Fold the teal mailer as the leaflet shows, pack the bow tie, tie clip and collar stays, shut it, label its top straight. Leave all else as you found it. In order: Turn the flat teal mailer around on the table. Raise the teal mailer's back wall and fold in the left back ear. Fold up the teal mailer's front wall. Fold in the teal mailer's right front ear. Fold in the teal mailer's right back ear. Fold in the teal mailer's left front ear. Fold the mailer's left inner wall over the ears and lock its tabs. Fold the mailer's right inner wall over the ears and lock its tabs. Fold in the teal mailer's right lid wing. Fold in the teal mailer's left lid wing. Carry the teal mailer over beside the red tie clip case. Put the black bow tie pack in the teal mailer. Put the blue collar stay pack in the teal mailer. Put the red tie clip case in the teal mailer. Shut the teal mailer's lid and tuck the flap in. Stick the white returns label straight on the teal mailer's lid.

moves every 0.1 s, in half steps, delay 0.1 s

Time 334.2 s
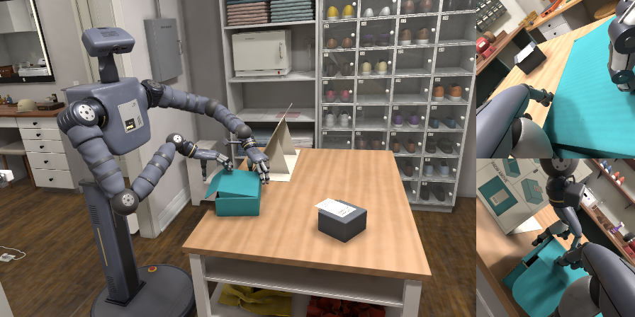C520 R473641597529596497595472516096t515487623i520596627m504606625r487607621l472604602e395635533 L515652600506598482452519586096t515512623i523394624m506394625r490460566l478461560e466594700

Ri501510497
Ri501509497
Ri500506497
hold
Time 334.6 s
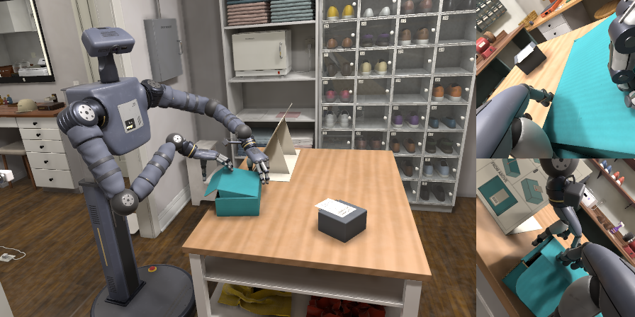C520 R473641597529596497595472516096t515487623i521606624m504606625r487607621l472604602e395635533 L515652600506598482452519586096t515512623i523394624m506394625r490460566l478461560e466594700

Ri499500500
Ri500501500
hold
Ri500499500
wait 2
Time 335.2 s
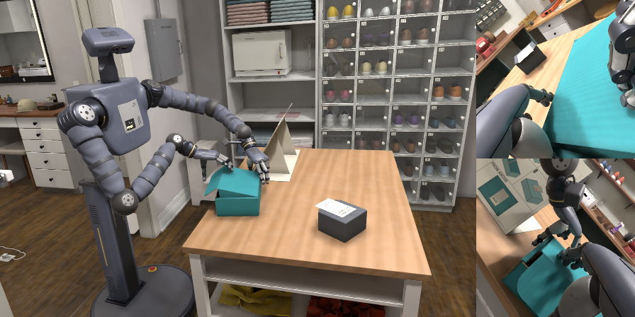C520 R473641597529596497595472516096t515487623i521607624m504606625r487607621l472604602e395635533 L515652600506598482452519586096t515512623i523394624m506394625r490460566l478461560e466594700

Ri500498501
hold
hold
hold
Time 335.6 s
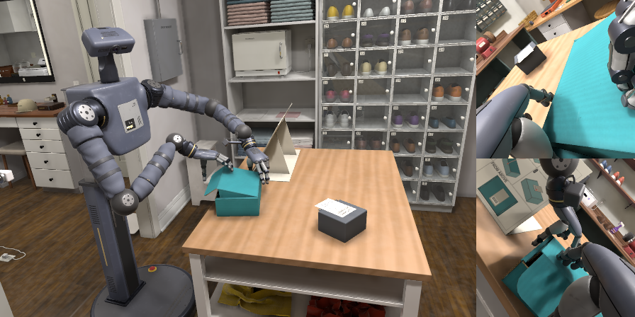C520 R473641597529596497595472516096t515488623i521607624m504606625r487607621l472604602e395635533 L515652600506598482452519586096t515512623i523394624m506394625r490460566l478461560e466594700

hold
Ri500498501
hold
hold
Ri501498501
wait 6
Ri500498501
hold
hold
hold
hold
Ri499498500
hold
hold
R494500502499500492500i500498501 L496500504
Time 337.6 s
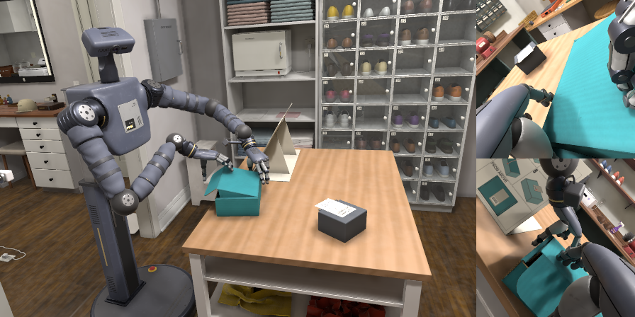C520 R473641597529596497595472516096t515488623i521606624m504606625r487607621l472604602e395635533 L515652600506598482452519586096t515512623i523394624m506394625r490460566l478461560e466594700

R490502501499500482500 L492500505500498498500
R486506501498500474500i500498501 L494498506
R486512501496500470500i500499500e457510481 L498498502500498500500
R490518501497500466500i501500500e455510481
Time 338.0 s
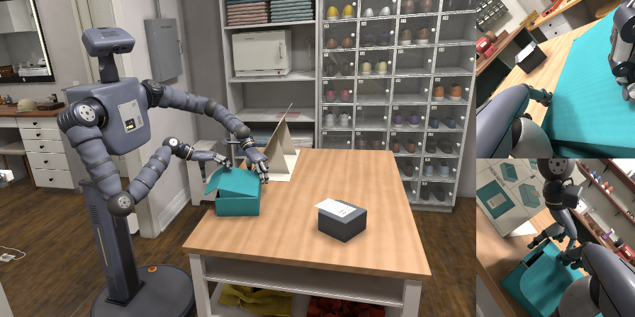C520 R472641597540592496591461516096t515487623i521605624m504606625r487607621l472604602e390637531 L514652601507598482451519585096t515512623i523394624m506394625r490460566l478461560e465595701

R494520500497500466500
R496520500496500472500
R498516502498500478500
R498510502499500486500
